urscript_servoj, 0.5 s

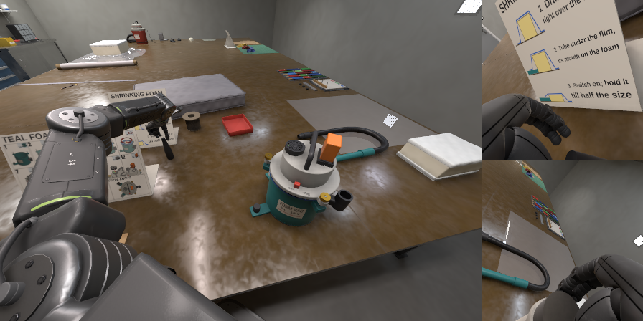R joints 122 71 -89 98 89 -69 19, 544 -343 422, 26 5 -96, 94 19 26, 36, tips 11 13 104, 20 61 105, 5 62 105, -9 36 47, -18 35 42. L joints 103 64 -123 56 69 -72 89, 514 657 133, 0 0 -100, -1 -100 0, 45, tips 13 -10 104, 19 -68 105, 6 -68 105, -8 -34 55, -18 -33 50. Torso joints 753. Base. Head 28 43. Camera 127 39 569, 65 34 -68, 46 -89 0
servoj([2.1314, 1.2434, -1.5620, 1.7190, 1.5600, -1.2010, 0.3254]) # right
rq_move(143) # right
set_thumb([0.011, 0.013, 0.104]) # right
set_index([0.020, 0.061, 0.105]) # right
set_middle([0.005, 0.062, 0.105]) # right
set_ring([-0.009, 0.036, 0.047]) # right
set_little([-0.018, 0.035, 0.042]) # right
servoj([1.8019, 1.1188, -2.1470, 0.9801, 1.1997, -1.2498, 1.5538]) # left
rq_move(112) # left
set_thumb([0.013, -0.010, 0.104]) # left
set_index([0.019, -0.068, 0.105]) # left
set_middle([0.006, -0.068, 0.105]) # left
set_ring([-0.008, -0.034, 0.055]) # left
set_little([-0.018, -0.033, 0.050]) # left
set_torso([0.753])
set_base([0.000, 0.000, 0.0000])
set_head([0.4800, 0.7500])

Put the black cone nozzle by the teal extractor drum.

rq_move(190) # right
set_thumb([0.016, 0.052, 0.090]) # right
set_index([0.017, 0.038, 0.097]) # right
set_middle([0.004, 0.042, 0.096]) # right
set_little([-0.018, 0.034, 0.043]) # right
servoj([1.7338, 1.1042, -2.1426, 0.9571, 1.2050, -1.1990, 1.5926]) # left
rq_move(110) # left
set_thumb([0.012, -0.010, 0.104]) # left
set_index([0.020, -0.069, 0.105]) # left
set_ring([-0.009, -0.034, 0.054]) # left
set_little([-0.018, -0.033, 0.049]) # left
set_head([0.4786, 0.7500])
